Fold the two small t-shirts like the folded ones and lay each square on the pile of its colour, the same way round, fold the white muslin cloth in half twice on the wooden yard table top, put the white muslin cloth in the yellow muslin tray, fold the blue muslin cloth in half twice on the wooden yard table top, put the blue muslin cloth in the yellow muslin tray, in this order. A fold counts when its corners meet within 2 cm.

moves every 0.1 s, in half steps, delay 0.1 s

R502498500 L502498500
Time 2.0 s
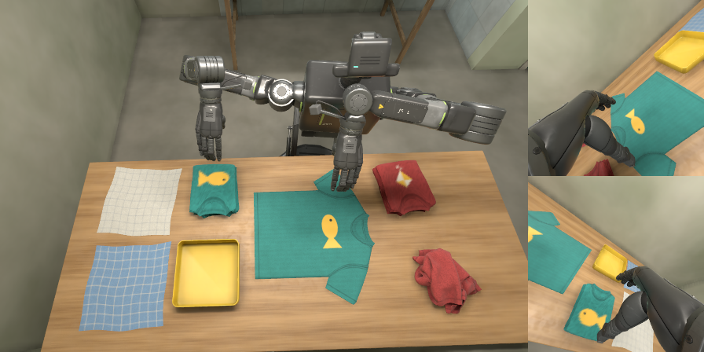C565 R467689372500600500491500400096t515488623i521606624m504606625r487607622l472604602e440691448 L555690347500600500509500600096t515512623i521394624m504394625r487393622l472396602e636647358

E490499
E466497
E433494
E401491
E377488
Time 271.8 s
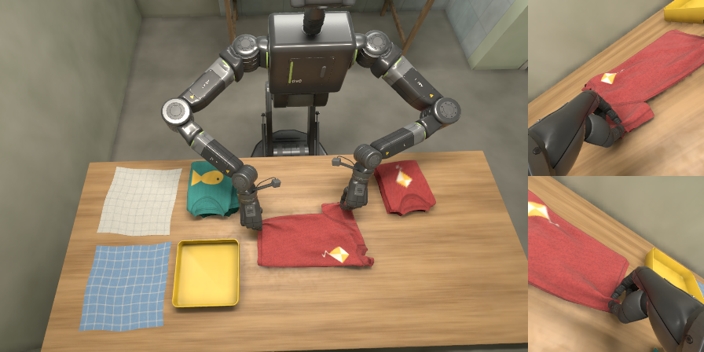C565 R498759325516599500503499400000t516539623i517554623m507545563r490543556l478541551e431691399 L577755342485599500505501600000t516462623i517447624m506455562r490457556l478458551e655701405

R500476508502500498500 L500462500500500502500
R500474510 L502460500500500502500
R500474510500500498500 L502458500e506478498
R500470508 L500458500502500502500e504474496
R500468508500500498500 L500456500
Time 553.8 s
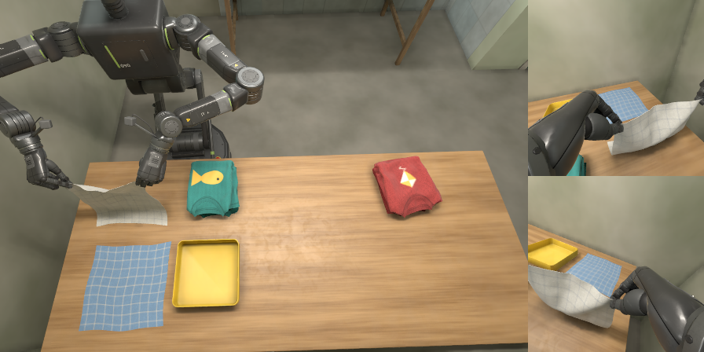C565 R342710346538591486503483401000t511542625i517551626m506545563r490543556l478542551e260668424 L400710348443581484496517598000t515459625i517449625m507455563r490457556l478458551e490685425

R499524542494500500500 L499524542494500500500
R499524540496500502500 L499522540496500500500
R499522540496498502500 L499524540496500500500
R499522540496498500500 L499522540496500500500
R499522540494500500500 L499522540496500500500
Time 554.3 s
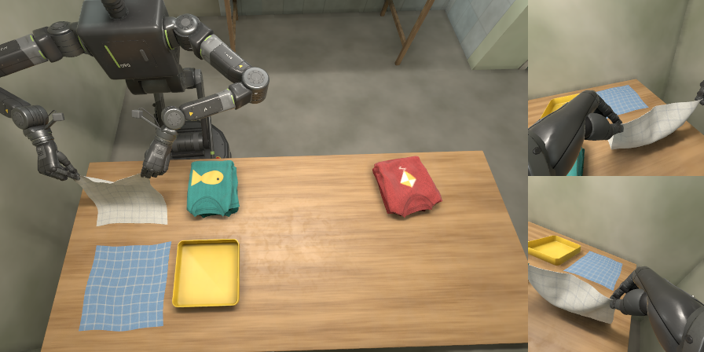C565 R342717356538591482504478402000t511542625i517551626m506545563r490543556l478542551e255673430 L399717358443580480496522598000t515459625i517449625m507455563r490457556l478458551e494691430

R499520538 L499520538496502500500e511512517
R499520536498500500500 L497520536e511510517
R500520534 L500520534498500500500e507512515
R500520532 L500520532
R498520530 L500520530
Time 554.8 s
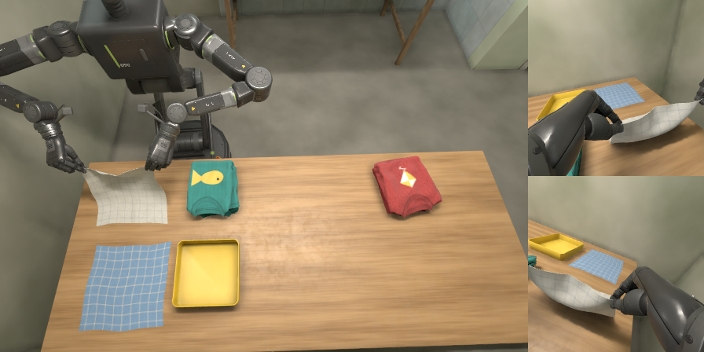C565 R342723365538590479504476403000t511542625i517551626m506545563r490543556l478542551e252677434 L399723367443579478496524597000t514459625i517449625m507455563r490457556l478458551e497695435

R498516530 L498518530
R500518530 L498518530
R500518528 L500518528
R500518526 L500516526
R500516526e493500510 L500518526
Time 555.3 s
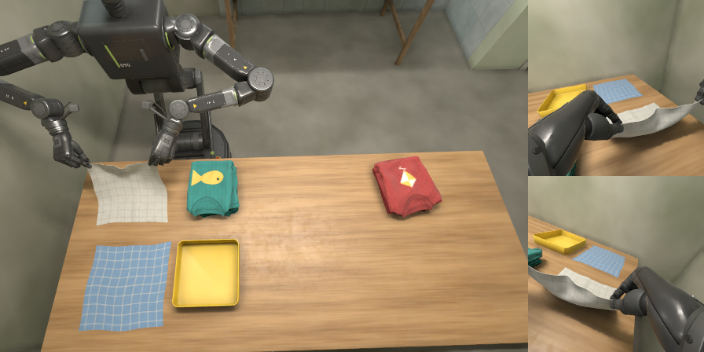C565 R341728373538590479504476403000t511542625i517551626m506545563r490543556l478542551e250680438 L399728375443579478496524597000t514459625i517449625m507455563r490457556l478458551e499699438

R500516526 L500518526
R500516524 L500516524
R498518524 L498516524
R498516522 L498514522
R501508514 L499508514
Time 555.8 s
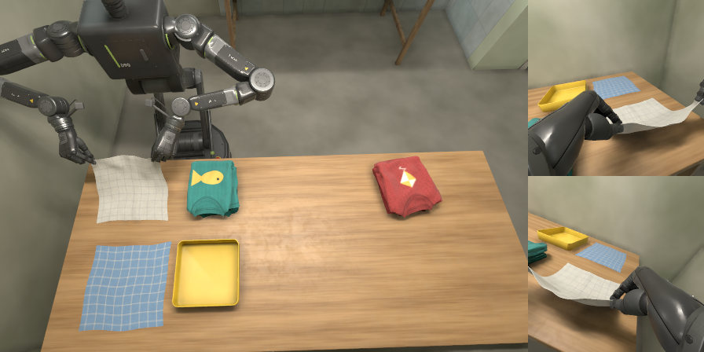C565 R341733379538590479504476403000t511542625i517551626m506545563r490543556l478542551e249682440 L398733381443579478496524597000t514459625i517449625m507455563r490457556l478458551e500702442

R502502506 L500502506
hold
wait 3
L502498500
L502500498
hold
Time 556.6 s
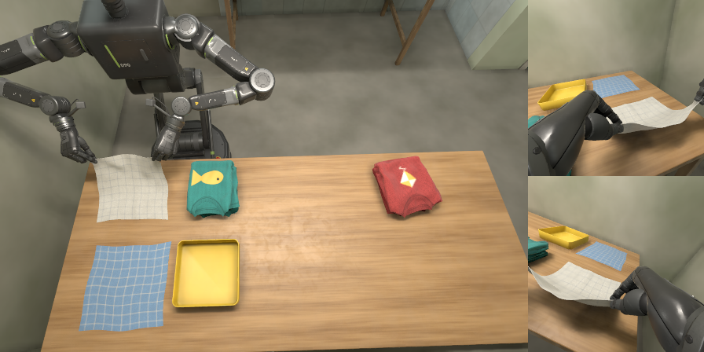C565 R341734380538590479504476403000t511542625i517551626m506545563r490543556l478542551e248682441 L398734382443579478496524597000t514459625i517449625m507455563r490457556l478458551e500703442

hold
hold
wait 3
R499498492502500500500 L501496492502498496500
R499496484506500500500 L499496484507498492500e490482475
R497496480508500501500 L499496480509498491500
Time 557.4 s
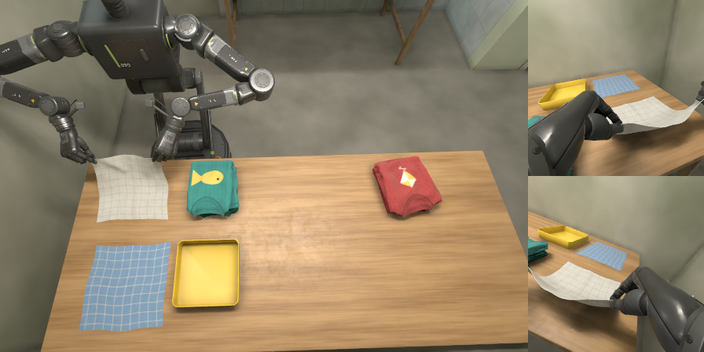C565 R341734379538590480504477403000t511542625i517551626m506545563r490543556l478542551e248682440 L399734381445581479496523597000t514459625i517449625m507455563r490457556l478458551e499703442

R498498478508500501500 L500496478509498491500
R498498476510500501500 L500496476511498489500
R498496476510500501500 L500496476511498489500
R498496474512500501500 L500496474511498489500
R500496470512500501500 L500496472513498491500
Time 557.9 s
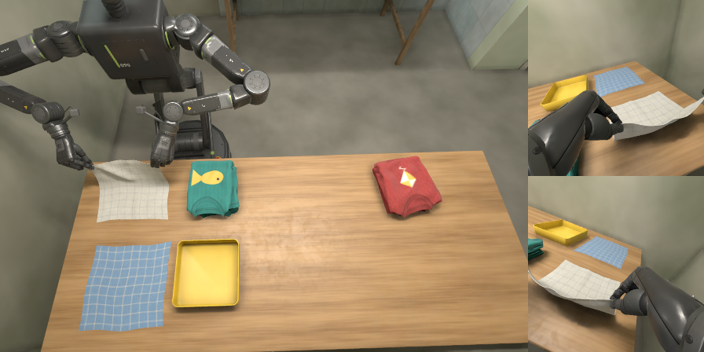C565 R340734373538592488504486401000t511542625i517551626m506545563r490543556l478542551e250680437 L398733375453587486496514599000t515459625i517449625m507455563r490457556l478458551e495698434

R500498468514500501500 L500496468515500493500
R500498466516500501500 L503498464516500495500
R501500462518500501500 L503500462518500497500
R503504460518500501500e525480466 L503504460518500499500e480480474
R503510458520500501500 L503510458520500499500
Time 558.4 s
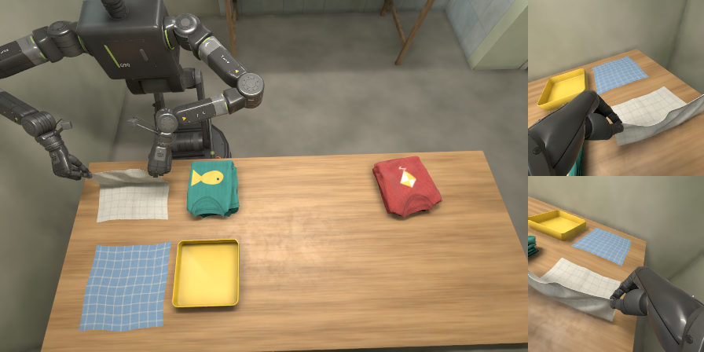C565 R340734364537593502504500400000t511543625i517552626m506545563r490543556l478542551e254677431 L399734366458591499496500600000t515459625i517449625m507455563r490457556l478458551e490694427

R501514456522502502500 L503514456522500502500
R501518458522502502500 L503518458522500502500
R503522458520500501500 L503522458520500501500
R503524460518500499500 L503524460518500501500
R503524462516500501500 L503524462516498501500
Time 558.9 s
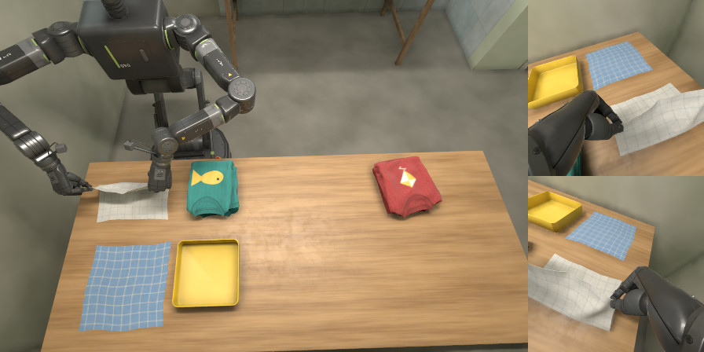C565 R340739352537591520504520402000t511543625i517552626m506545563r490543556l478542551e263675420 L399739354457589517497480598000t514459625i517449625m507455563r490457556l478458551e483692420

R503524464516500501500 L503524464514498499500
R502528466514500501500 L502526466514500499500
R502528468512500501500 L502528468512500501500
R502528472510500501500 L502530470510500501500
R502526474508500501500 L504528474508500501500
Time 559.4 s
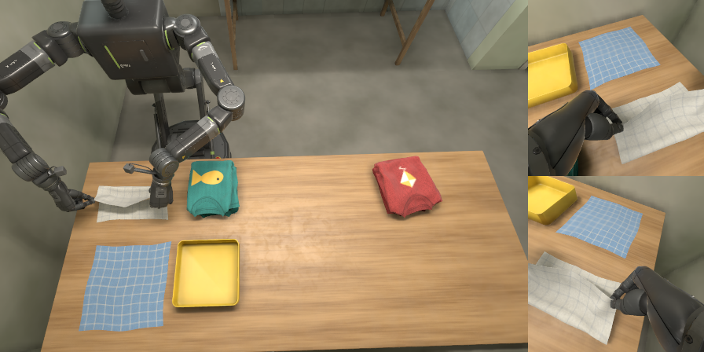C565 R341747343536587532504533406000t511543625i517552626m506545563r490543556l478542551e272679412 L399747345457585528497467594000t514459625i517449626m507455563r490457556l478458551e474695415

R502524476508500501500e534512478 L504526478508500501500
R501522480508502501500 L501522480508498501500
R501520482506502502500 L501522482506498500500
R501522486506500502500 L501520484504500498500
R503520488504500500500 L501518488504500500500
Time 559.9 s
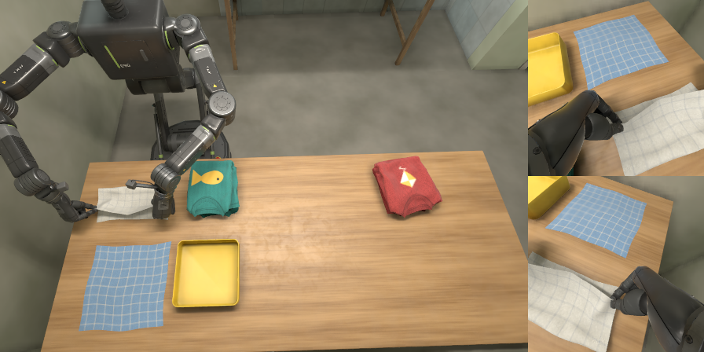C565 R341754337536585538503540408000t511543625i517552626m506545563r490543556l478542551e280683406 L400754339456583534496460592000t514459625i517449626m507455563r490457556l478458551e466698411

R503518488504500500500 L501516490504500500500
R503514490504500500500 L503516490504500500500
R501514492 L503516492
R500512494502500500500 L502514494502500500500
R502508498 L502508496
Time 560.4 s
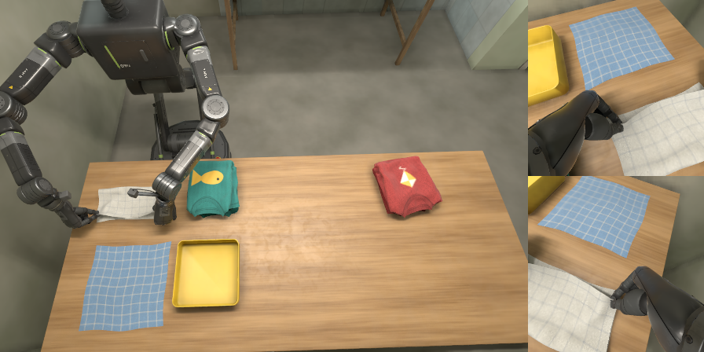C565 R341759334536584542504543410000t511543625i517552626m506545563r490543556l478542551e285687404 L400759336456582537497457590000t514459625i517449626m507455563r490457556l478458551e460700409

L500500500
hold
R500496502
hold
hold
hold
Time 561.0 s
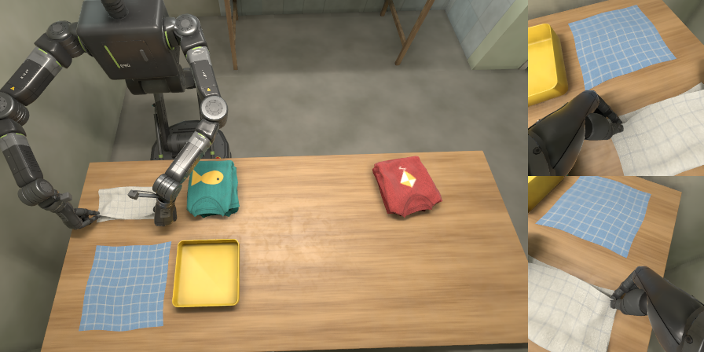C565 R341760334536583542504544410000t511543625i517552626m506545563r490543556l478542551e287688403 L400759335456582538497457590000t514459625i517449626m507455563r490457556l478458551e458701409

L502496502
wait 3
R502500500 L500500500
R502504498 L498504498
R502506496 L498506498
R502504496 L498506498
R502502500 L500502498
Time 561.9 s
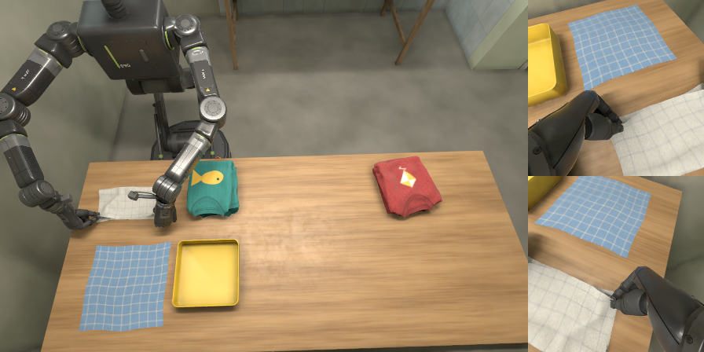C565 R341761333536583542504544410000t511543625i517552626m506545563r490543556l478542551e288689403 L400760335456582538497457590000t514459625i517449626m507455563r490457556l478458551e457701409

hold
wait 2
Rt506523491i504478490m500500501r500499501l500500501 Lt503477491i504521490m500500501r500500501
R502496502t505512495i502488495m500500502r500498503l500500503 L500496504t502487495i502511495m500501505r500502503l500500502
Rt504500499i500499499m500499506r500497508l501498506 Lt501499498i500500499m500502508r500503506l501503505
Rt504495500i499503500m500498509r500499505l501498507 Lt501504499i500496500m500500506r500502508l501502504
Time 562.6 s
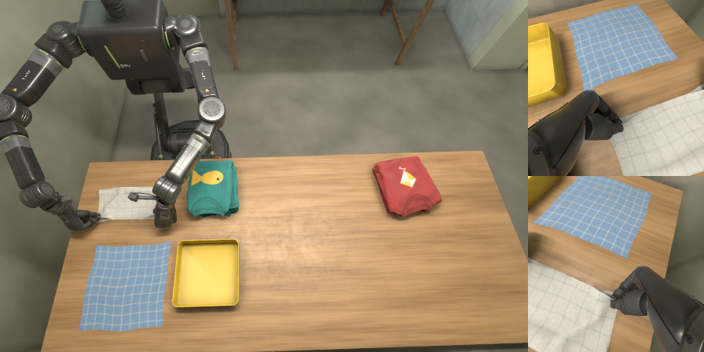C565 R341761333536583542504544410000t511543625i517552626m506545564r490542557l478542552e288689403 L399761334456582538497457590000t514458625i517448626m507456564r490458557l478458552e456701409

Rt505496500r500500503 L502498502t501504499m500500506l501502506
Rt505497499i500503499m500500506r500500502l500499503 Li499497500m500500505r500500504
Rt502499499i500502499 Lt500501500i499499500
Rt500500499i500501500r500500502 Ll500500501
R500496504t499498501i499503501r500500502 L500496504t500502500i500498500
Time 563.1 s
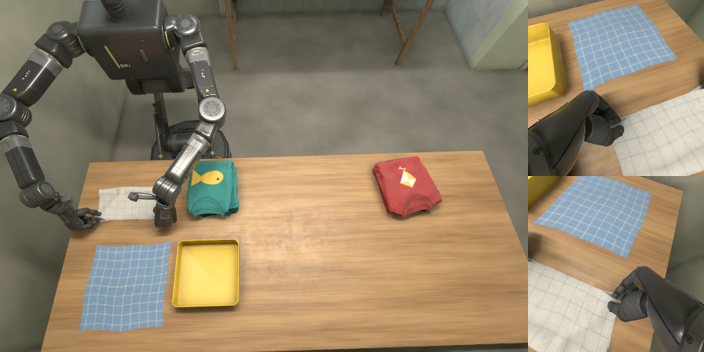C565 R342761333536583542504544410000t516538624i516556625m506544574r490540564l479539559e288689403 L400761334456582538497457590000t515463624i516444626m507457574r490460566l479461559e457701409

R500496506t499498501
R500494506t499495501i499505500 L502494506t500505500i499495500
R502494506t500496500 L501494508
R501492508t500496500 L501494508t500505500i499495500
Rt500496500i500504500 L502494506t500504500i500496500
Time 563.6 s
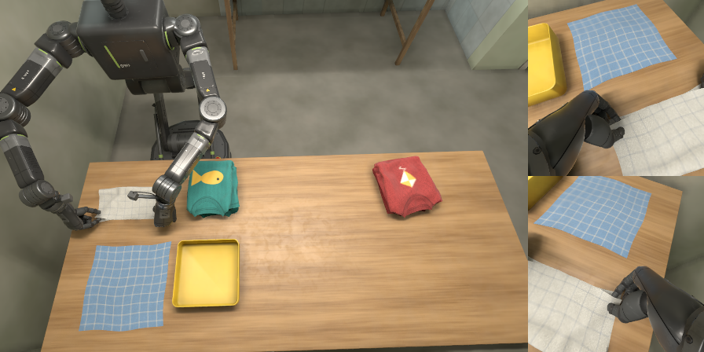C565 R341761333536583542503544410004t515533625i515560626m506544575r490540566l479539559e287689403 L399760335456582538497457590003t515467624i516440625m507457575r490460566l479461559e458701409

R502494506t500496500 L502494506t500504500i500496500
Ri500503500
L500496504
R500496502 Le496492496
hold
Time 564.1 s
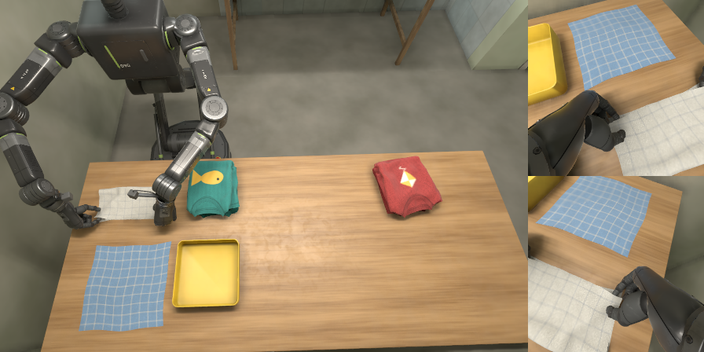C565 R341760334536583542503544410011t515529625i515564625m506544575r490540566l479539559e286688403 L399760336456582538497457590010t515471624i515435625m507457575r490460566l479461559e459701409

hold
L502498502
hold
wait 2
R502494498t500498500i499502500 L500496498t500502500i499498500
R502492494 L500492494t500503500i499497500
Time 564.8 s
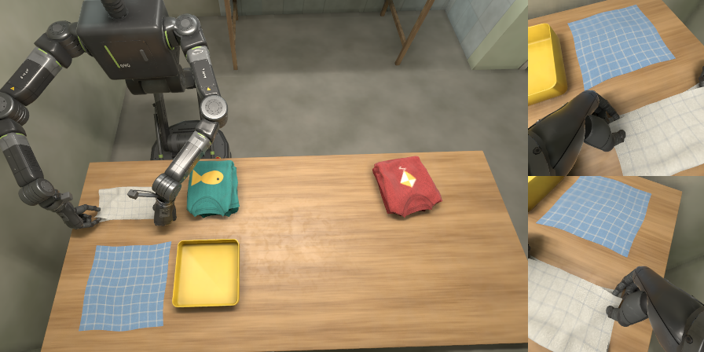C565 R341760334536583542503544410011t515528625i515565625m506544575r490540566l479539559e286688403 L399759336456582538497457590011t515472624i515435625m507457575r490460566l479461559e459700409

R503488490t500496500i500504500 L501488490t500503500i500496500
R501484486t500499500i500502500 L503484486
R501478486t500498500i500503500 L501478486t500502500
R501474486 L501474486
R501472488 L501472488
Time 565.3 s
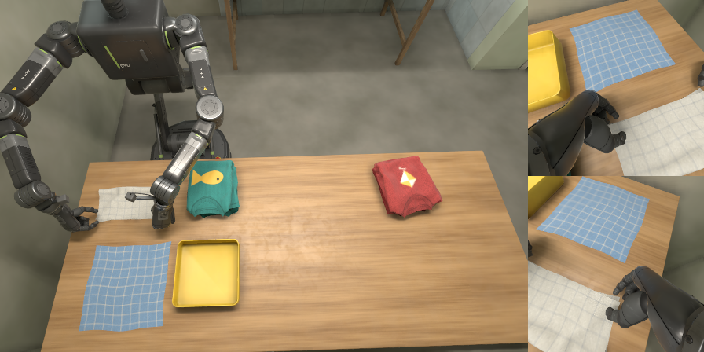C565 R342756330536583542503544410016t515525625i515568625m506544575r490540566l479539559e289688402 L399756332456582538497457590016t515475624i515431625m507457575r490460566l479461559e455698407

R503470490 L501470490
R501472492 L500470494
R500474496 L502474496
R500478500 L502480498
R502482500 L502484500
